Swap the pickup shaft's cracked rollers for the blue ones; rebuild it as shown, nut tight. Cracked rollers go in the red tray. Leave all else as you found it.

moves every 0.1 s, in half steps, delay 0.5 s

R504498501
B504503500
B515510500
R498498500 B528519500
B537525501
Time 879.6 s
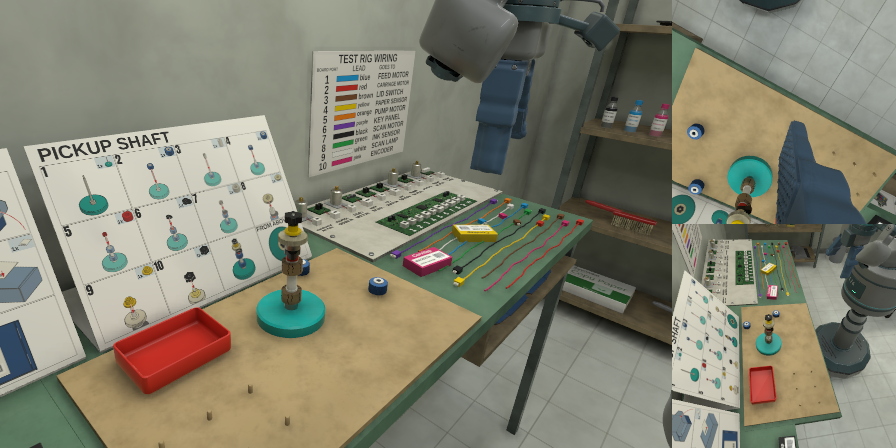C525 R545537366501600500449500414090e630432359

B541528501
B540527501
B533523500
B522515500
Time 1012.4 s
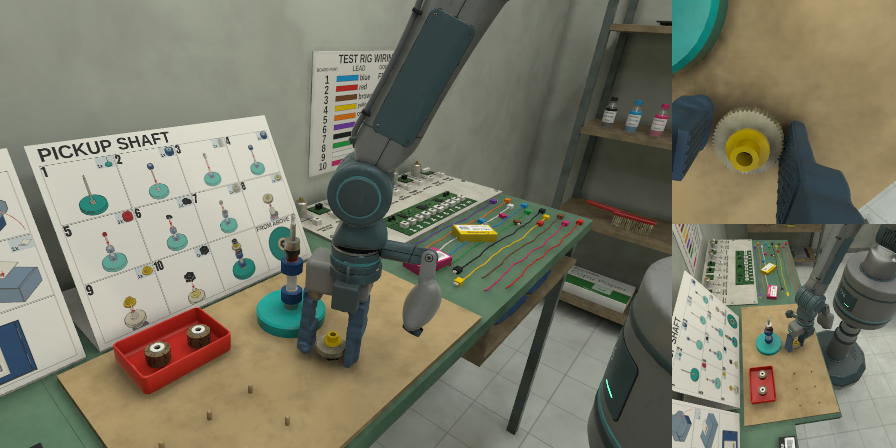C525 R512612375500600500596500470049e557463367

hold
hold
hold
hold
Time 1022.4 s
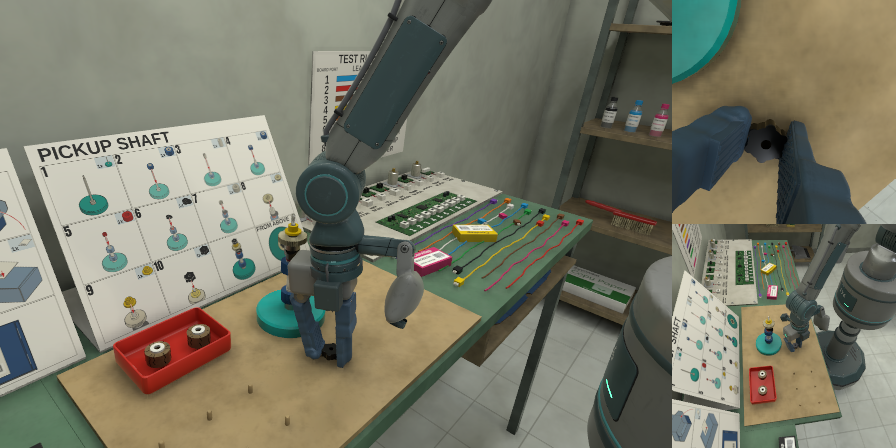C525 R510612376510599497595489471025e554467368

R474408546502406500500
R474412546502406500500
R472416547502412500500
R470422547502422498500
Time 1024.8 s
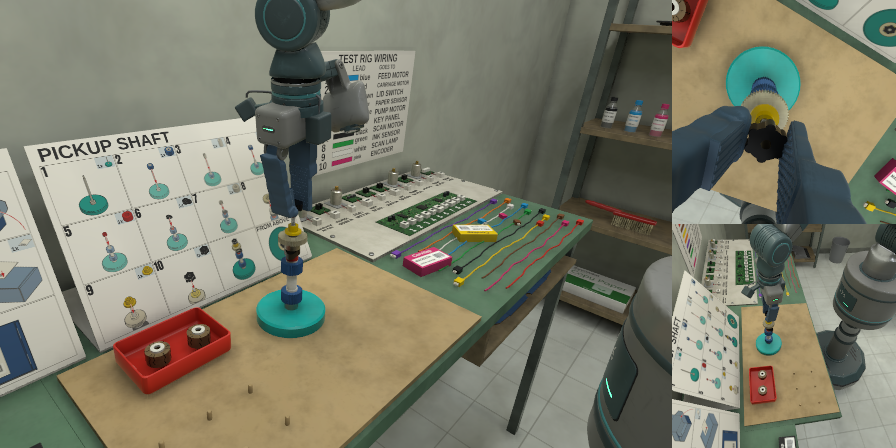C525 R493566403505599509552490585025e568453374

R504508501
R502508500
R502504498500502500500
R504502499500516500500
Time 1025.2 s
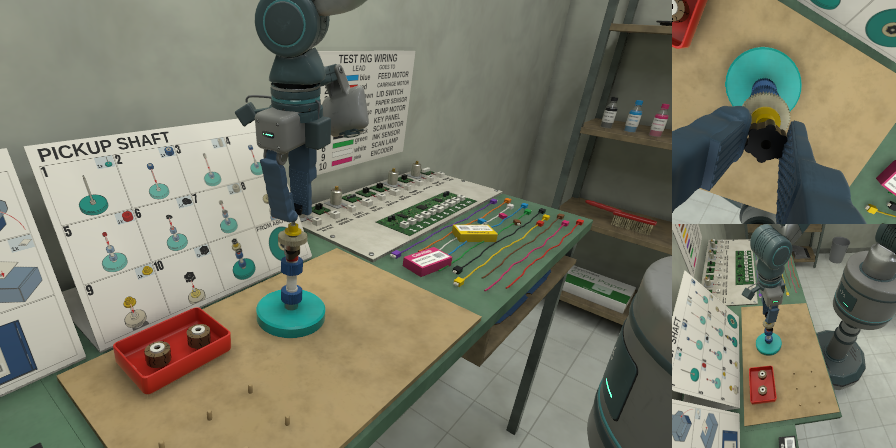C525 R492568403505599509552490585025e567454374

R507500497500532500500
R507498495500550500500
R507498493500568500500
R508498491498588500500
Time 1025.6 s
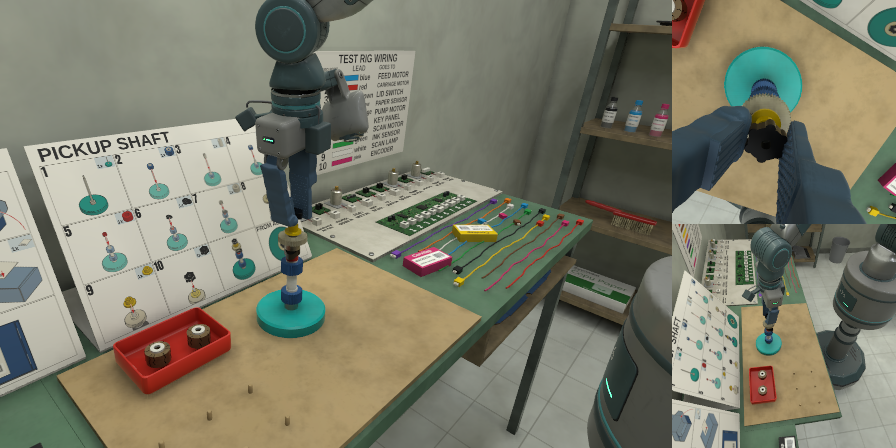C525 R493570403505599509552490585025e566454374

R508498489498602500500
R505498487500606502500
R502498488500608502500
R500498488498608502500
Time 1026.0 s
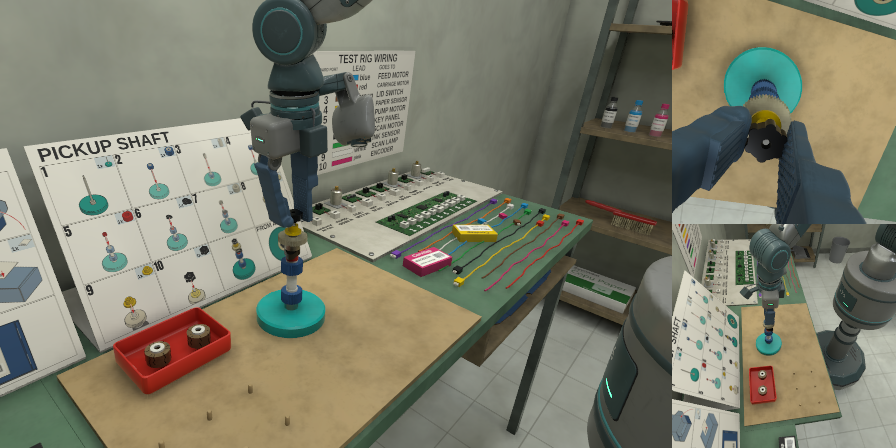C525 R493570402507599508570489570025e566455374

R498498489498608500500
R496498491498608500500
R496498491500608502500
R493498494500608502500
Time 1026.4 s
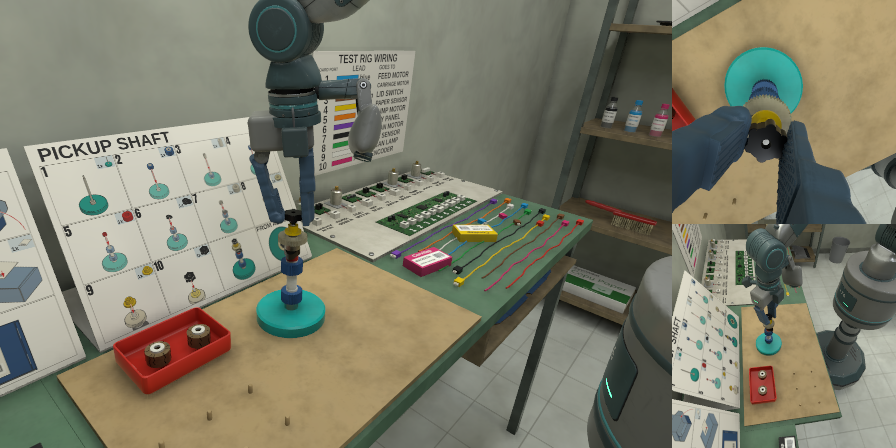C525 R494570399510599500599490495025e565456375

R493498496498608502500
R492498498498608502500
R492496500498608502500
R493496505500608500500
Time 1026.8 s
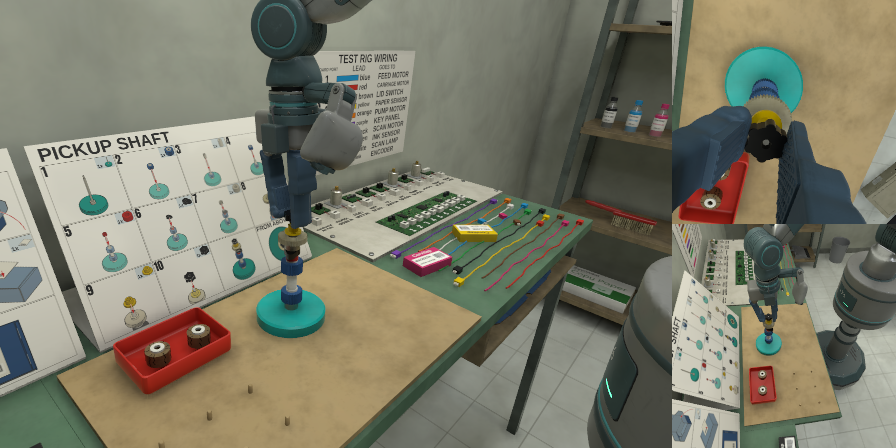C525 R493570397507599492564490424025e565456376

R493496507500608500500
R494496507500608502500
R496496509500610502500
R498496512500610502500
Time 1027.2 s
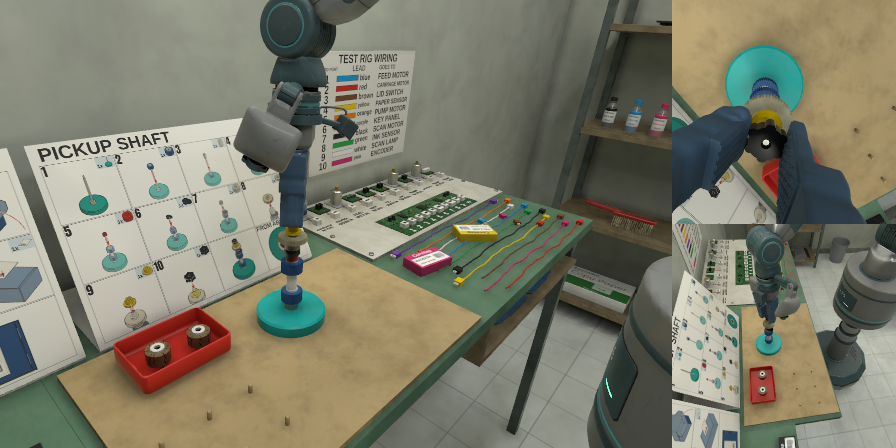C525 R490570396499599490487490401025e567455377

R502496513500608502500
R504496511500608502500
R506496511500608500500
R508496510500608500500
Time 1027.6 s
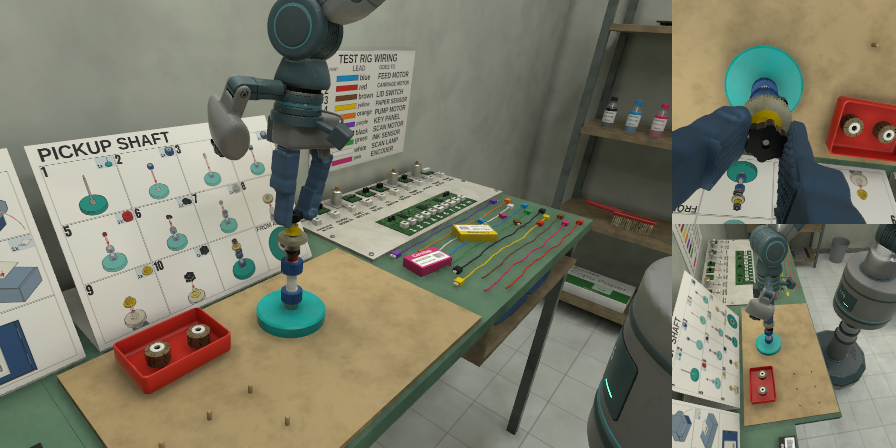C525 R488570398492599493425490434025e568453376

R510496510500608500500
R513496509500608500500
R513496505500608500500
R516496503500608500500
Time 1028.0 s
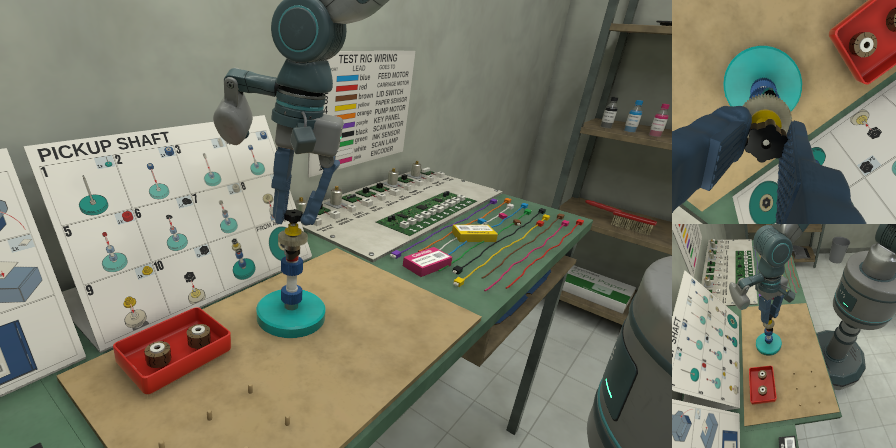C525 R487570401490599502403490522025e569452375

R514496501500600500500
R510496500500562500500
hold
R504496499500502500500
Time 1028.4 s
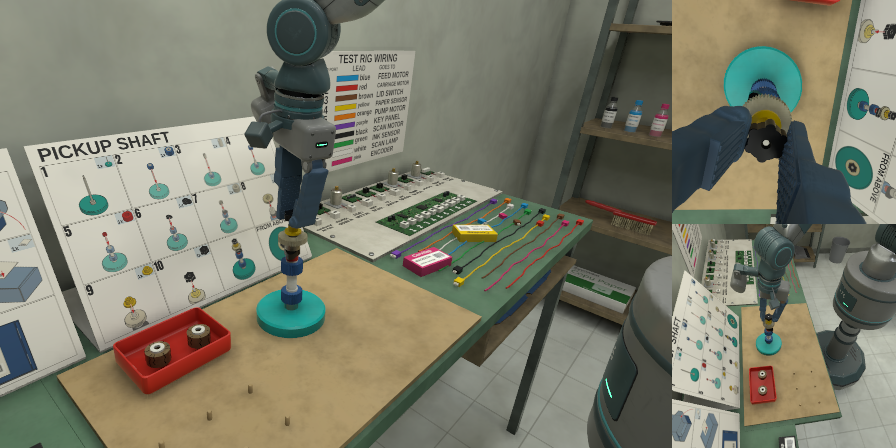C525 R489570403495599509450490586025e568453374

hold
R502496498500500500513
hold
hold
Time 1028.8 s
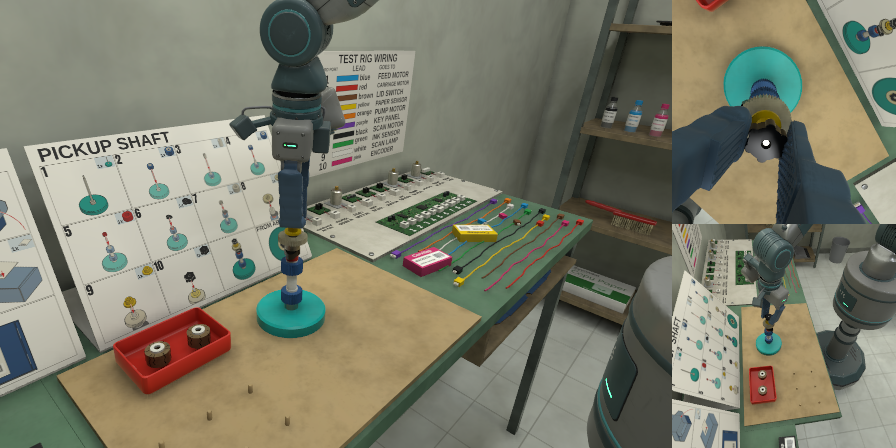C525 R491570403501599510506490599025e567454374

hold
R502498500498496500500
R499498504488480500500
R494498507480458500500
R491500506486426499500
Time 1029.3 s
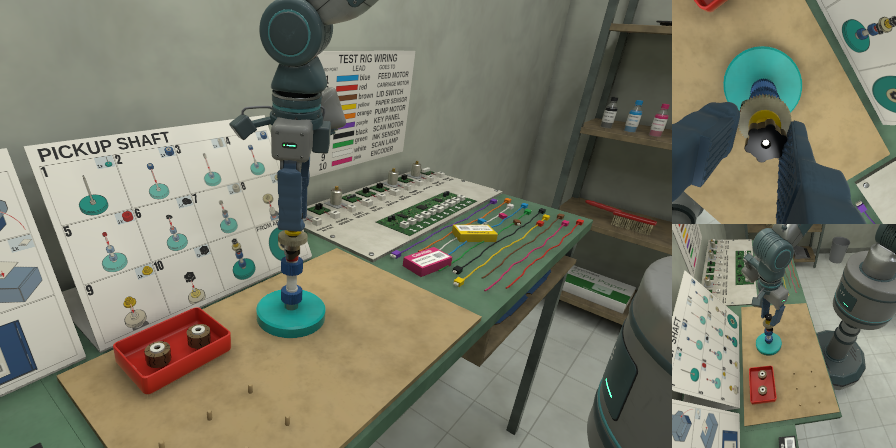C525 R491570403501599510506490599038e567454374

R486498497496398499500
R488496489500386500500
R488498487500384500500
R493500486500382500500
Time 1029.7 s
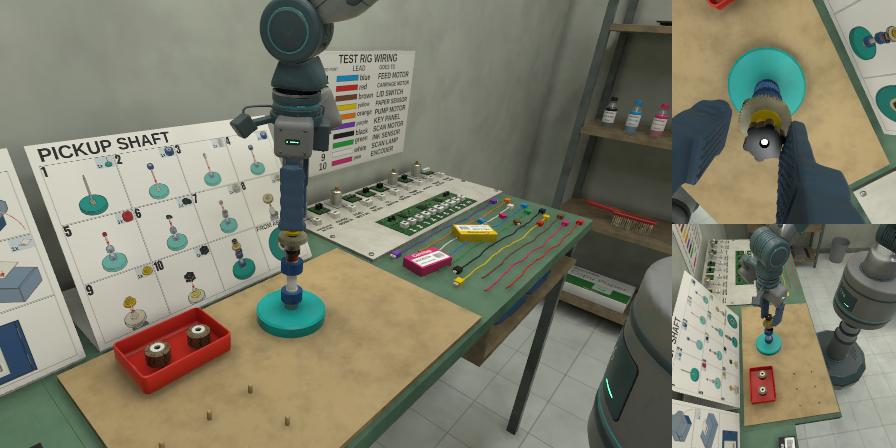C525 R491570404500600505496495600038e567454375

R495498483502382500500
R500496482502384500500
R504496480500384500500
R507498483500384500500
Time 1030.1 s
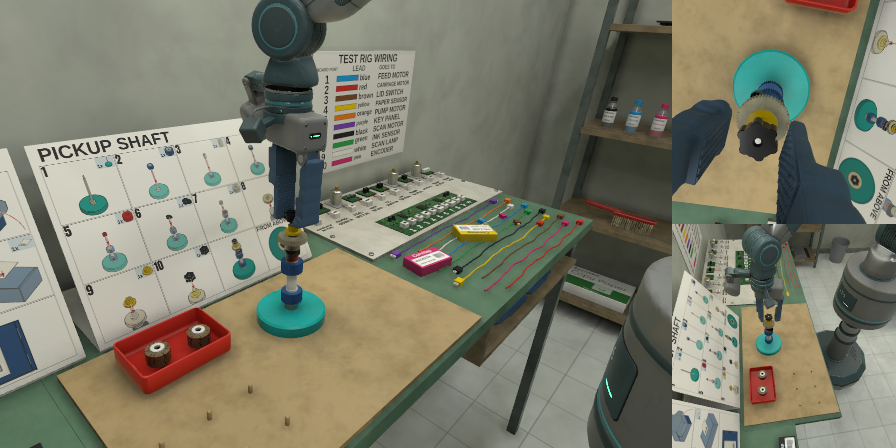C525 R488570403500600500436500577038e565456377

R511498486500384500500
R515498487500384500500
R518498489500384500500
R520498494500384498500
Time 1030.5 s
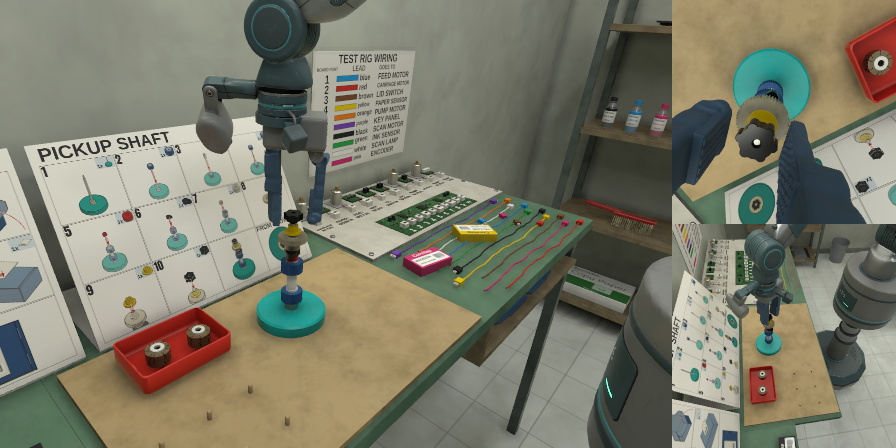C525 R486571400500600501400500498038e564457375

R521498498500384498500
R520498500500384498500
R520496504500384500500
R518496510500384500500
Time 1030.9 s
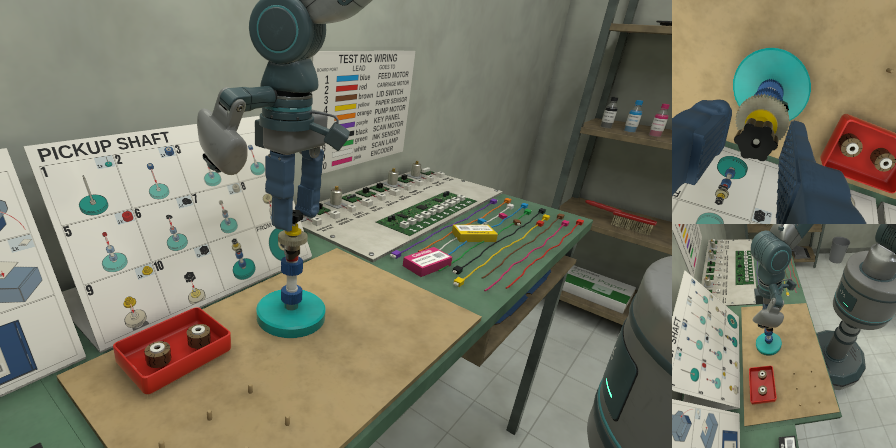C525 R488571396500600500448500415038e565455374

R518498514500384498500
R515500515500384498500
R511498517500384500500
R506496520502384500500
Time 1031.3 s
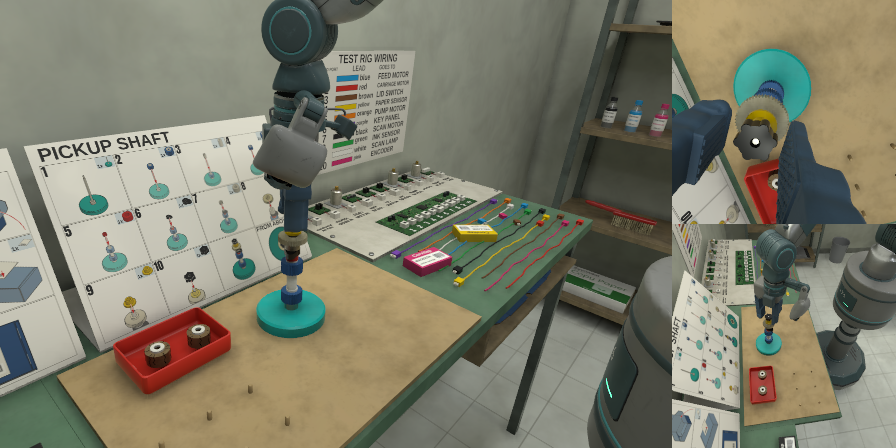C525 R492571395500600500533500406038e568453373

R500498518502388498500
R496498511500414498500
R491498504500444500480
R494498501502472500500
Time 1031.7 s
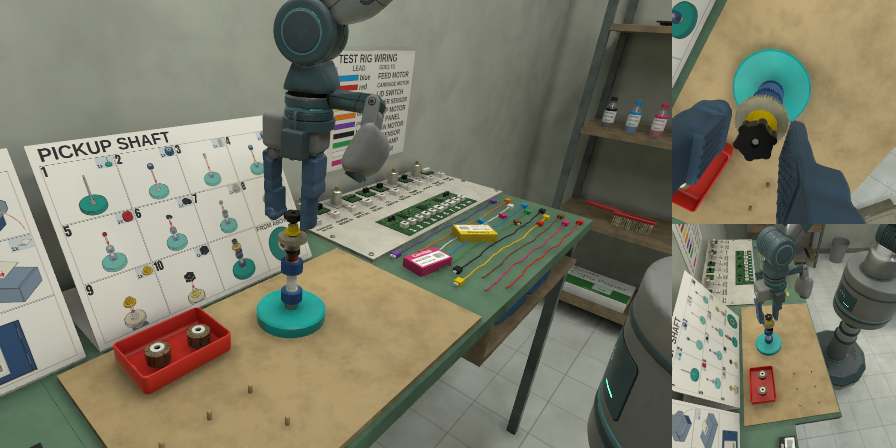C525 R495571398500600500594500466038e569452374

R498498498
hold
hold
hold
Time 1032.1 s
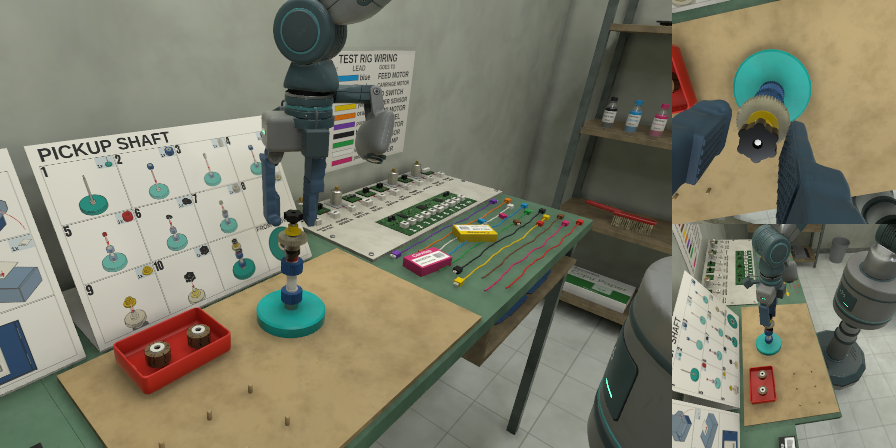C525 R494571401500600500593500538038e569453376

R502496500500500502493
R502496500500500502504
hold
hold
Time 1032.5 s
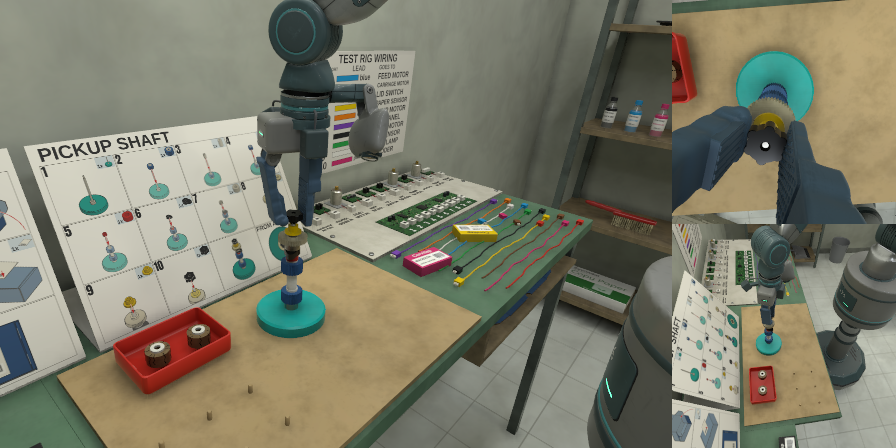C525 R493571401501600501589499545024e568453376

hold
hold
R504494501
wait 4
R505494497500548502500
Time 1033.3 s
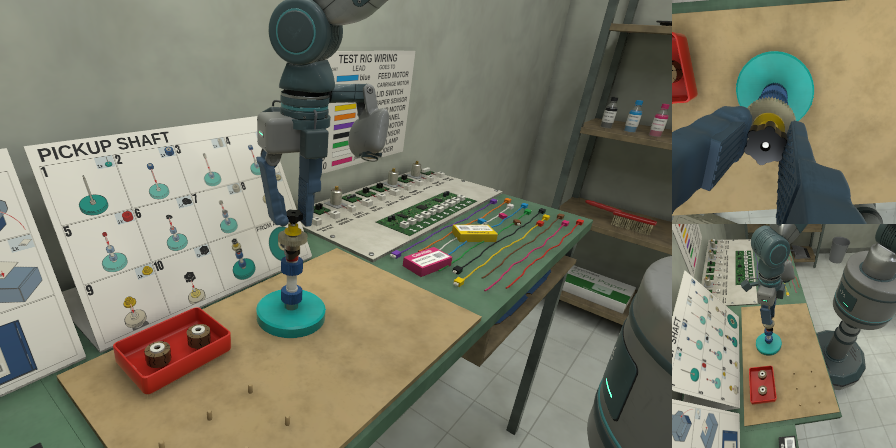C525 R493571401500600500589500545024e568453376

R506494491498598502500
R502494488498614502500
R500494490500614502500
R498494489500616502500
R496494491500616502500
R495494493498614502500
R493494494500614502500
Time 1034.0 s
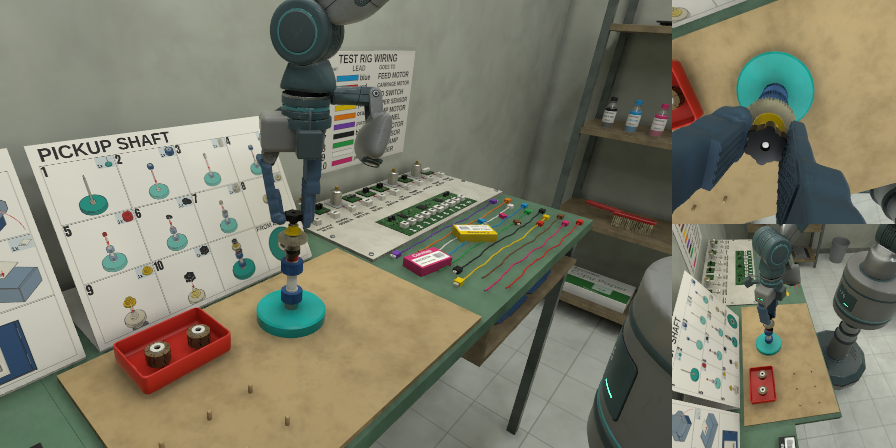C525 R494571400500600500598500521024e569453375

R493494496500614502500
R492494500500614502500
R491494502500614502500
R493494505500614502500
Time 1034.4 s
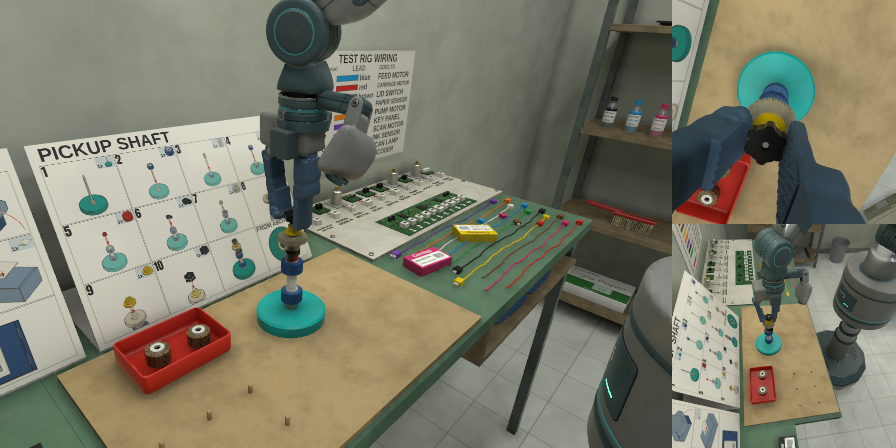C525 R493571398501600501572500430024e568453374

R494494507500614502500
R494494509500616502500
R496494509500616502500
R500494512502614502500
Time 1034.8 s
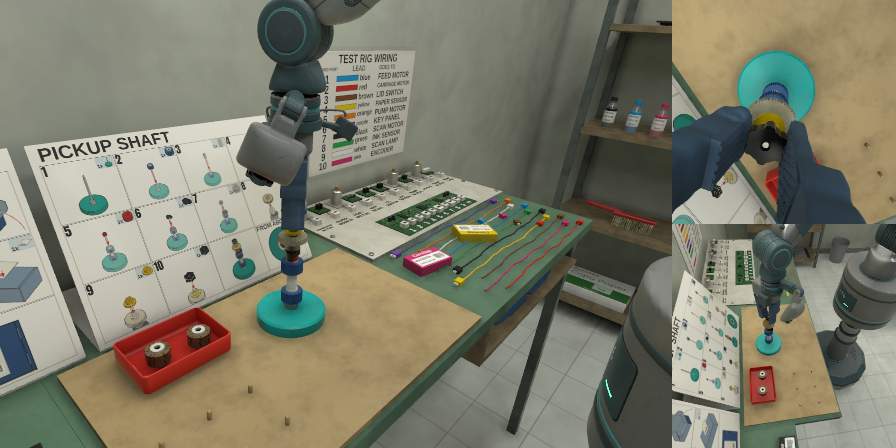C525 R490571397501600500493500400024e567454374

R502494513502614502500
R503494513500614502500
R506494511500614502500
R508494510502614502500
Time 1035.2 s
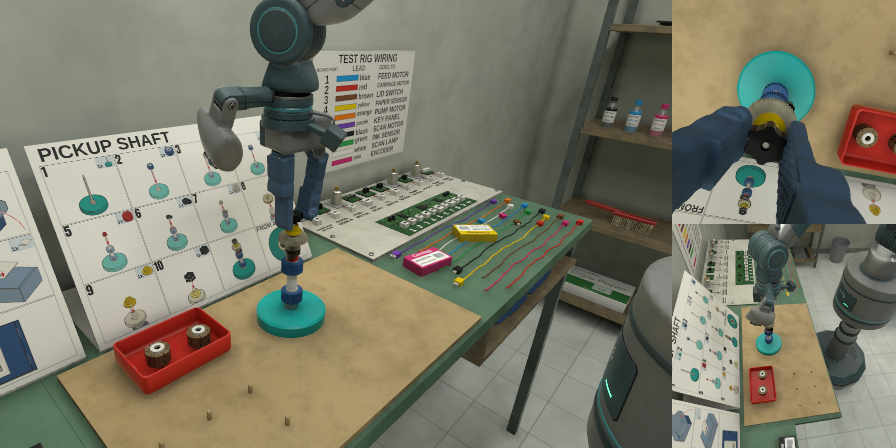C525 R488571398501600500419501441024e565456375

R511494508502614500500
R513494507500614500500
R513494505500614500500
R514494503500606500500
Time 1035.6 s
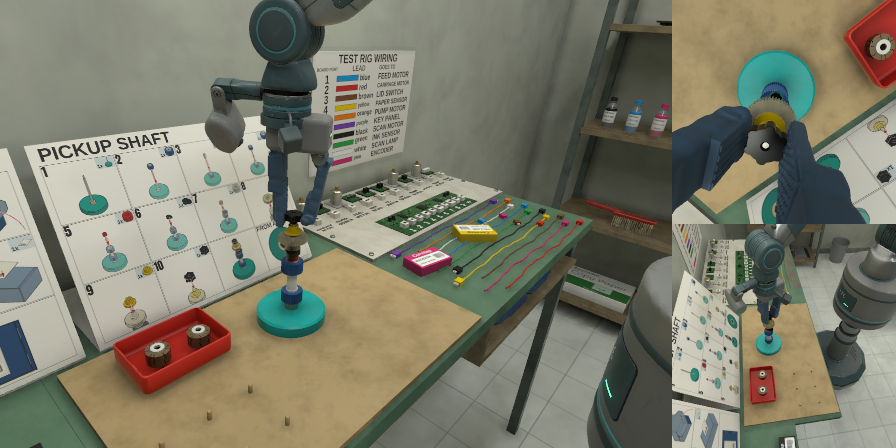C525 R488571400501600500401501514024e565456376

R510494502500566500500
hold
hold
R504494501500500500500
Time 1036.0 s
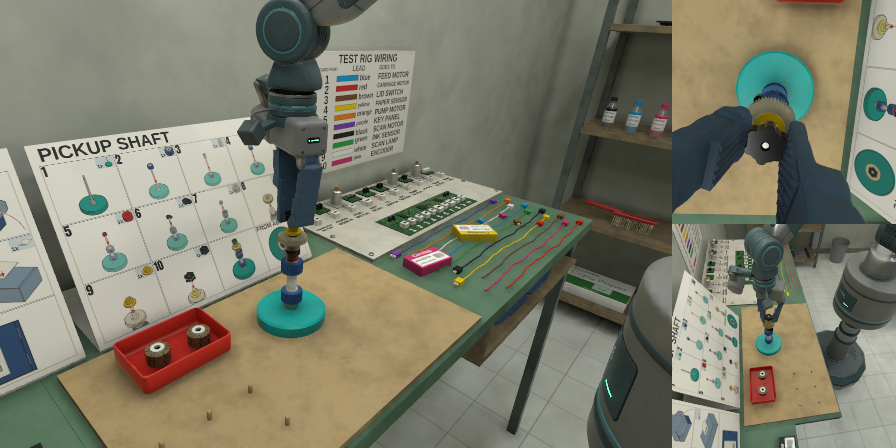C525 R489571403500600500456500590024e566456377

R504494501500500500514
hold
hold
hold
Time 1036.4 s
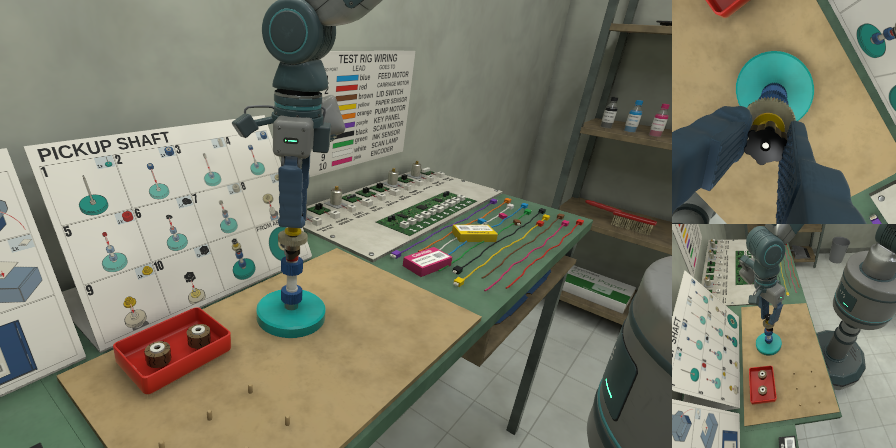C525 R491571403500600500506500600024e567455377

R500500500500498500500
R499500506500482500500
R496498509500458500500
R493496505500426500500
R488496498500398500500
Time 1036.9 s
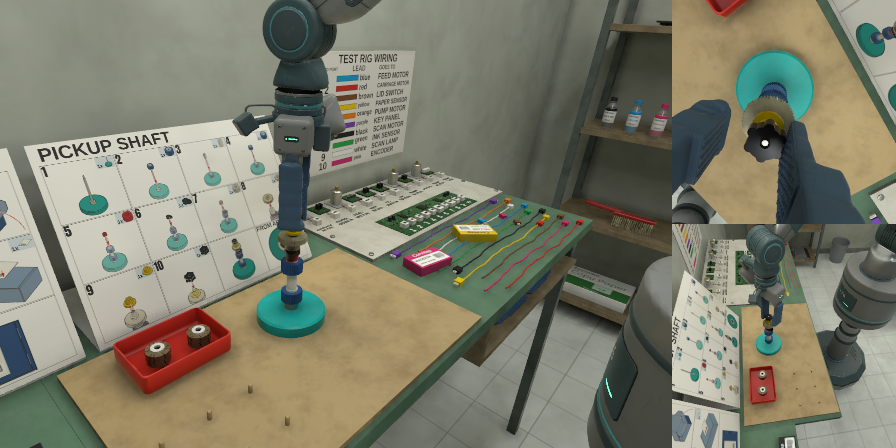C525 R491571403500600500506500600038e567455377

R487496491502386500500
R488498487502384500500
R493498484500384500500
R495498483500382500500
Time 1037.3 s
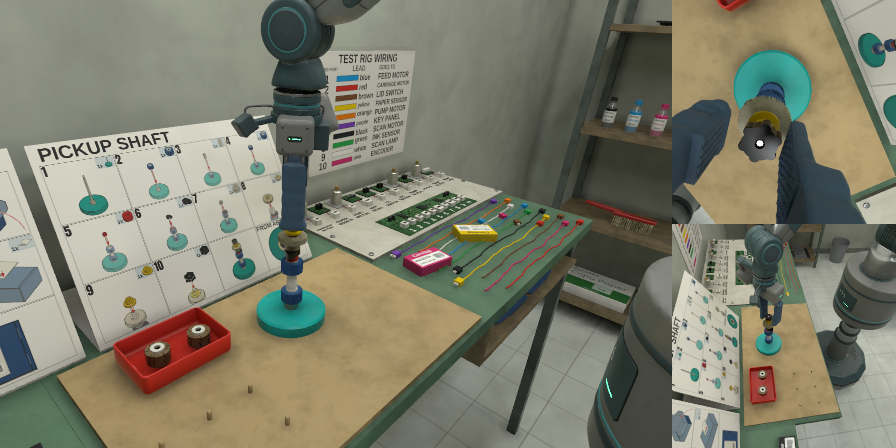C525 R490571404500600500496500600038e566456378

R500498482500382500500
R504496480500384500500
R507496483500384500500
R511498484500384500500
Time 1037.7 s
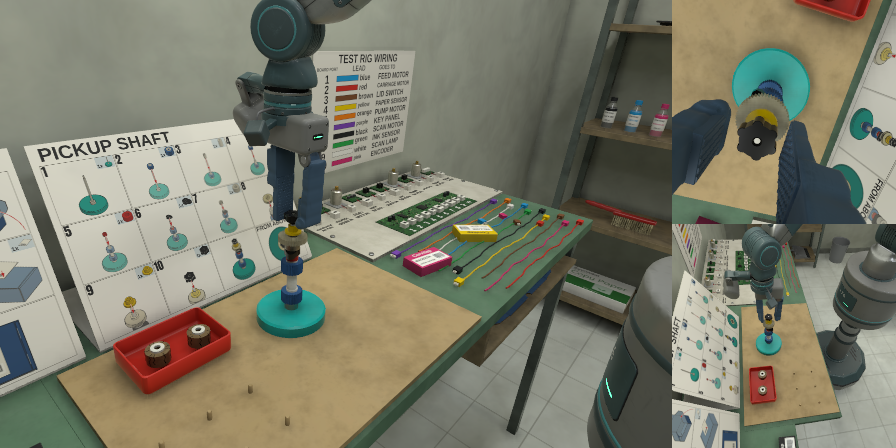C525 R487571403500600500420500561038e565457377

R515498487500384500500
R517496489500384500500
R520496494500384500500
R521498498500384500500
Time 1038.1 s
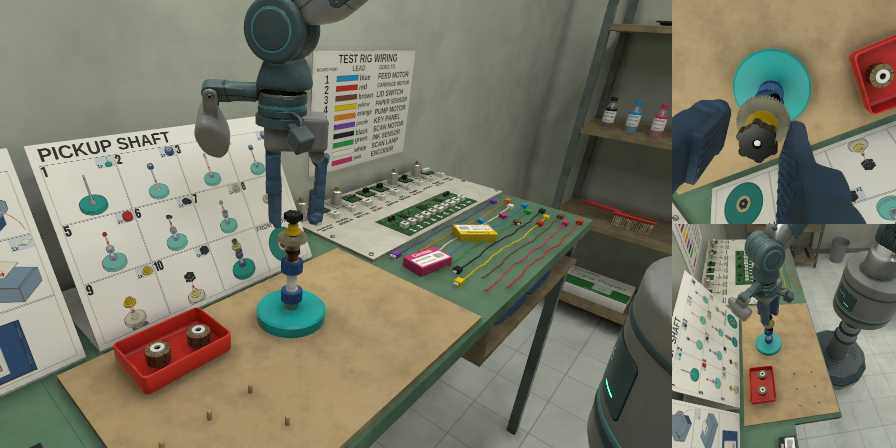C525 R486571399500600500403500476038e564457375

R522498502500384498500
R520496504500384498500
R519496508500384498500
R516498513500384500500
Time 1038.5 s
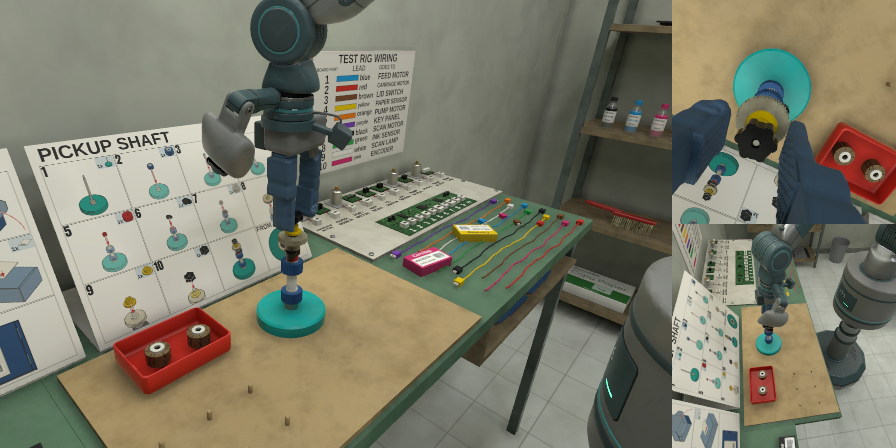C525 R489571396500600500458500409038e566455373

R513498517500384500500
R511498517500384498500
R507498518502384498500
R503498517502390500500
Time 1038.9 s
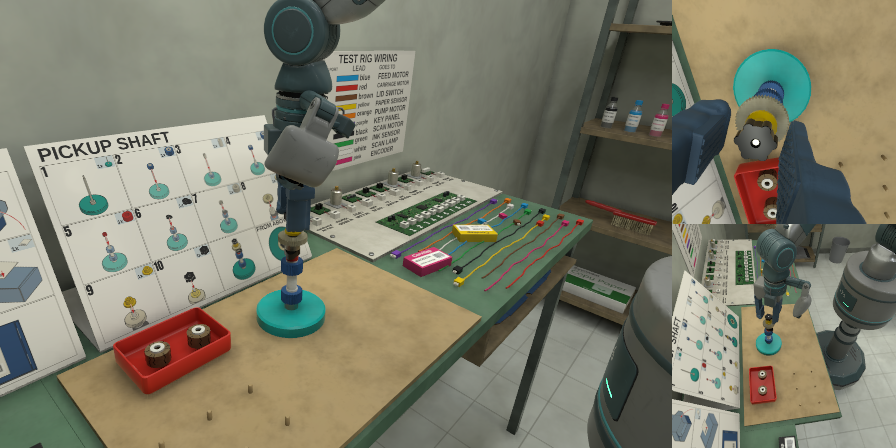C525 R493571396500600500544500410038e568453373

R496496511500414500500
R493496505500444500479
R494498501502472500500
R498498500
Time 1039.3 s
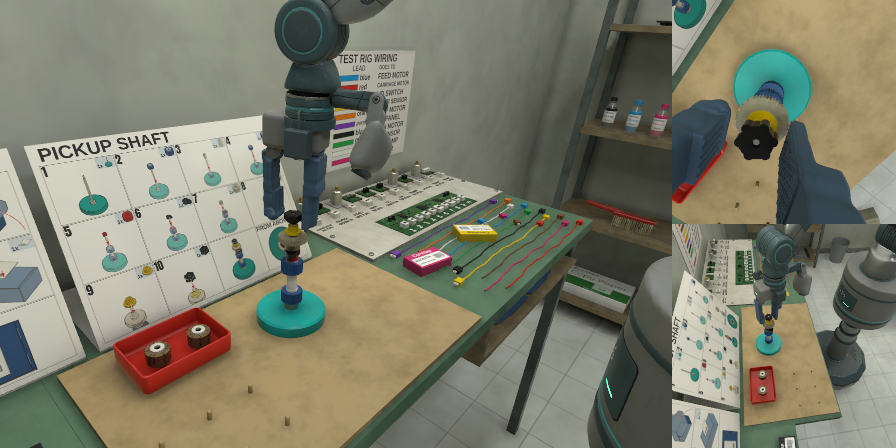C525 R495571399500600500597500477038e569452375

R500498498500500500500
hold
hold
hold
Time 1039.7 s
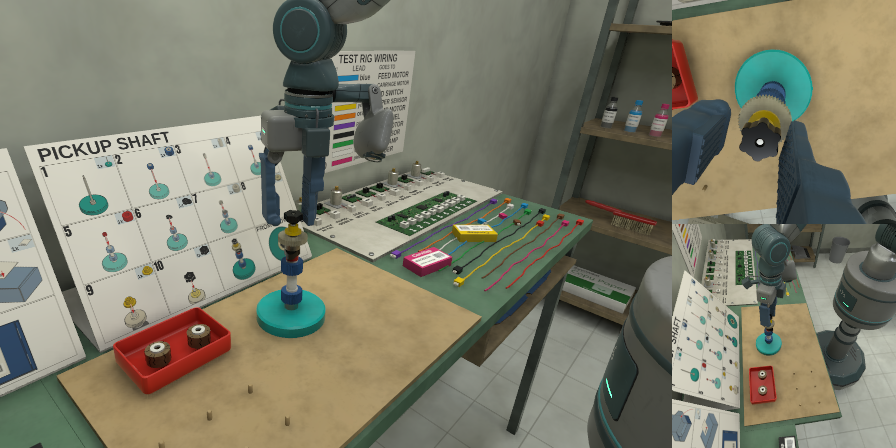C525 R494571401500600500591500541038e569453376

R504496501500500502504
hold
hold
R505498495500548500500
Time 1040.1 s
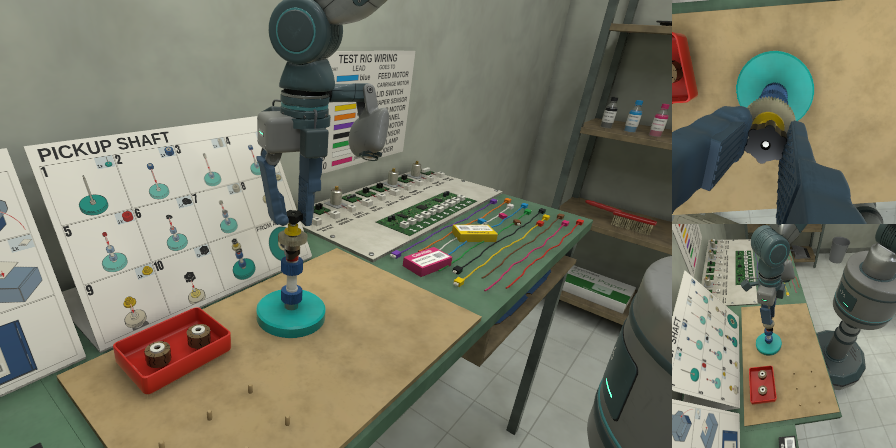C525 R493571401500600500590499544024e568453376

R504498491500596502500
R502498488500614502500
R500498488498614502500
R498498489498614502500
R496498491498614502500
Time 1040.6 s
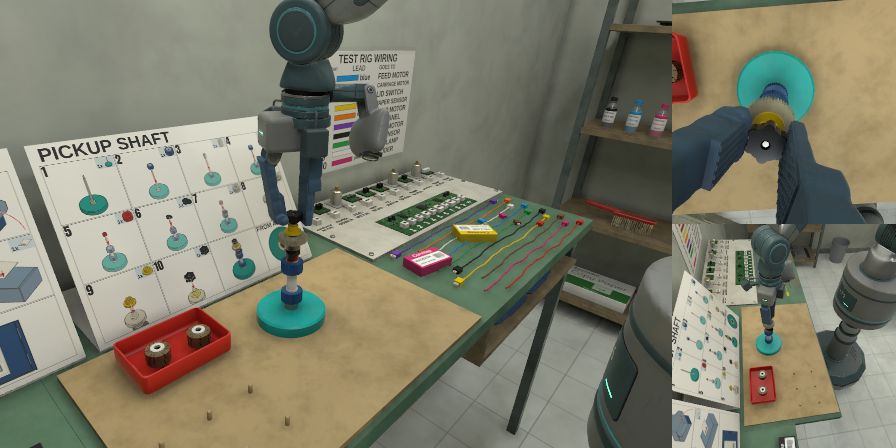C525 R493571401500600500590500544024e568453376

R493498493500614502500
R493498494500614502500
R493498496500614502500
R492498498500614502500
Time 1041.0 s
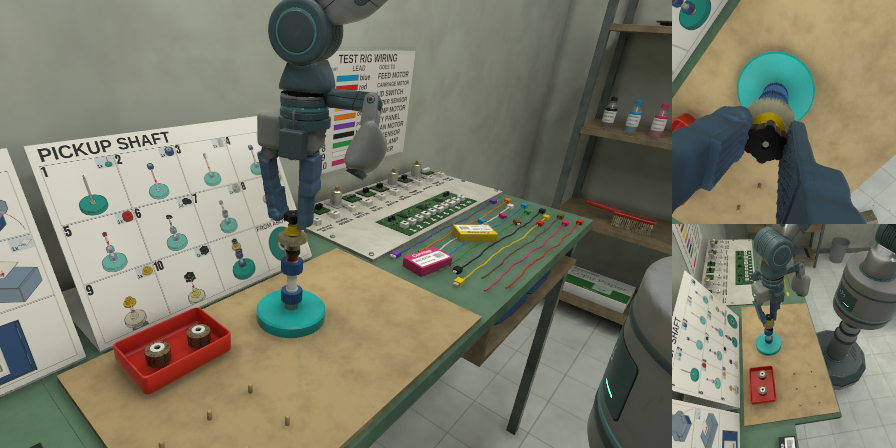C525 R493571399500600500590500457024e568453375

R491498502500614502500
R493498505500616502500
R493498507499616504500
R494498507500614502500
